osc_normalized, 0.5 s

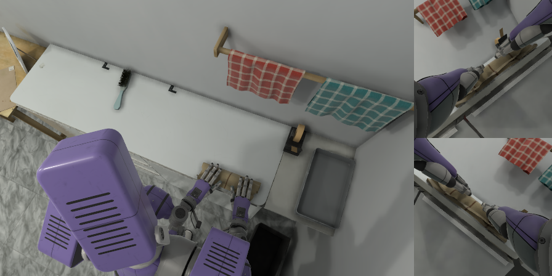R 318 -166 773, 44 8 -89, 88 14 45, 29, tips 56 104 74, 27 144 97, 4 153 102, -18 145 97. L 320 -21 774, 44 -9 -89, -88 17 -45, 29, tips 55 -104 74, 27 -143 97, 4 -153 102, -18 -144 98. Base. Camera 144 -190 1965, 30 21 -93, 39 -92 -8

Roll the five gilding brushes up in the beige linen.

[0.000, 0.000, -0.022, 0.000, 0.000, 0.000, 0.39, 0.000, 0.000, 0.000, 0.000, 0.000, 0.000, 0.000, 0.000, 0.000, 0.000, 0.000, 0.000, -0.001, -0.001, -0.022, 0.000, 0.000, 0.000, 0.39, 0.000, 0.000, 0.000, 0.000, 0.000, 0.000, 0.000, 0.000, 0.000, 0.000, 0.000, 0.000, 0.000, 0.000, 0.000]
